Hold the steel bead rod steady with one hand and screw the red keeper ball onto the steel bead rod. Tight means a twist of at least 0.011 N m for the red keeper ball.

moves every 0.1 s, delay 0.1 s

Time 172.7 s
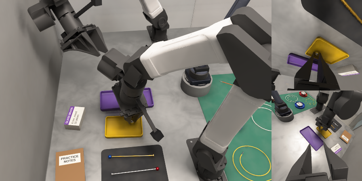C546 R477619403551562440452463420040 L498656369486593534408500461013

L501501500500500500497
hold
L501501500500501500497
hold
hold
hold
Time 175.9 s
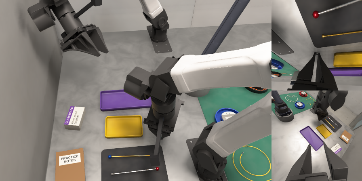C546 R477619403551562440452463420040 L519657355512594532406500535021

hold
hold
L500501500497500499500
L500499500490500497500
L499497499484499497500
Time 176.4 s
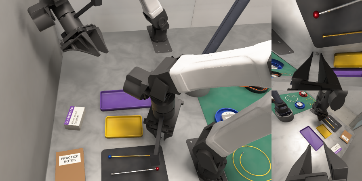C546 R477619403551562440452463420040 L519657355513595528406503535022

L499494498480499497500
L498493498479499499500
L498494499479499501500
L498495499479500502500
L499496499480500504500
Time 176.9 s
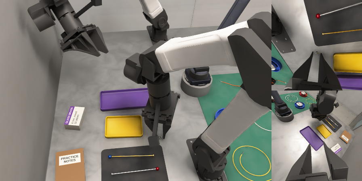C546 R477619403551562440452463420040 L519655354515599499406515531022

L499496500479501505500
L499496500480502507500
L499497500480502509500
L499498499481503511500
L500499500482504512500
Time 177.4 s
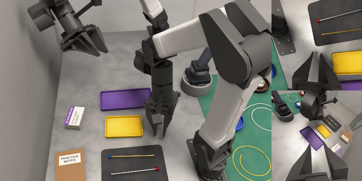C546 R477619403551562440452463420040 L519653354506596472405514529022

L500500500484504513500
L500501500485505514500
L499501500486506514500
L499500501489505512500
L499500500493503508500
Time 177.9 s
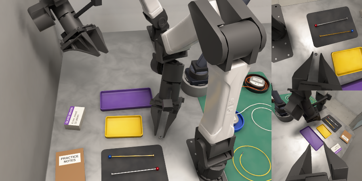C546 R477619403551562440452463420040 L519654354484585450406502534022

hold
hold
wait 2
L502504500
L503507500499500500500
L503508500
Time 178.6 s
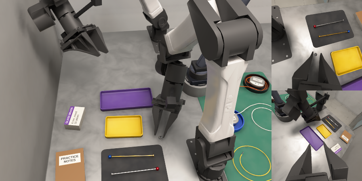C546 R477619403551562440452463420040 L519654354480583448406500535022

L502507499
L501505499
hold
hold
L501502500
